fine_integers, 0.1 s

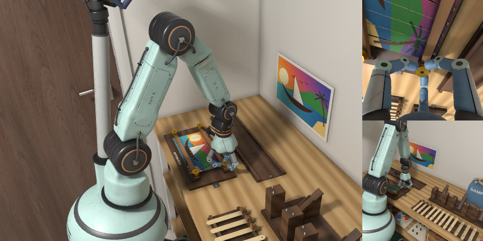R 306 74 811, -1 0 -100, 98 -22 -1, 19, tips 0 -18 131, 16 3 131, -14 12 132. Base. Camera -62 -901 1691, 19 82 -54, 95 -28 -10
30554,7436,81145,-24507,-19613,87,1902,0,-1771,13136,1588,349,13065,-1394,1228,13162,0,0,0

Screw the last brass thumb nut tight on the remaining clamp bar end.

30462,7395,81145,-24464,-19667,87,454,0,-1621,13036,1289,297,12915,-1092,928,12962,-5,-2,-1
